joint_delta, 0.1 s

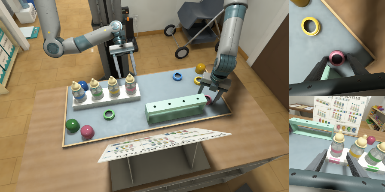R joints 29 8 -93 115 -30 -98 79, 445 106 107, 84 14 -53, 17 -99 0, 73. L joints 76 55 -115 73 92 -52 -11, 594 515 23, 0 0 -100, 52 86 0, 76. Torso joints 876. Base. Camera 1077 115 764, -59 8 -80, 12 99 1

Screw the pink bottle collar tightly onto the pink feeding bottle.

L499499501496503500496460 B500500500
